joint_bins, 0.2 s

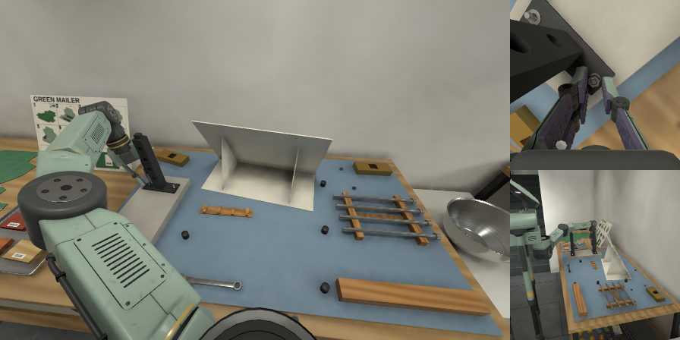R joints -63 104 108 44 58 93 -15, 734 417 70, -3 -18 -98, -60 79 -13, 17. Torso joints 599. Base. Camera 240 3 557, 75 3 -66, 3 -100 0

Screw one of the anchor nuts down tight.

128 130 134 128 121 126 51 37 128 128 128 128
